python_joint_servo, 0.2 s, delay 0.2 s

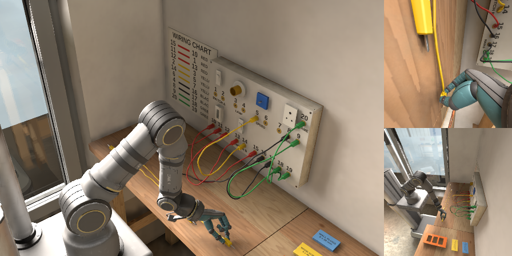R joints 12 44 15 134 48 -62 -71, 419 -107 16, 0 -72 -69, 100 0 0, 0, tips 12 30 104, 13 49 106, 5 37 58. Torso joints 573. Base. Camera -183 -690 993, 52 64 -57, 77 -63 0
arm.servo_j([0.217, 0.773, 0.263, 2.337, 0.834, -1.078, -1.236])
arm.gripper.move(0.000)
arm.move_thumb(0.012, 0.030, 0.104)
arm.move_index(0.013, 0.049, 0.106)
arm.move_middle(0.005, 0.037, 0.058)
torso.move(0.573)
base.move(0.000, 0.000, 0.000)

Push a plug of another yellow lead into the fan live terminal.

arm.servo_j([0.260, 0.425, 0.333, 2.441, 1.033, -0.900, -1.372])
arm.move_thumb(0.013, 0.039, 0.101)
arm.move_index(0.015, 0.038, 0.102)
arm.move_middle(0.005, 0.037, 0.055)
